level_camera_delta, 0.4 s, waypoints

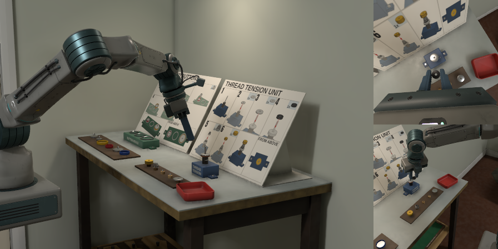R 11 343 1614, 34 94 2, 6 0 -100, 21. Camera 469, 0 19 98, 100 0 0

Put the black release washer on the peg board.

R431555491500498502497
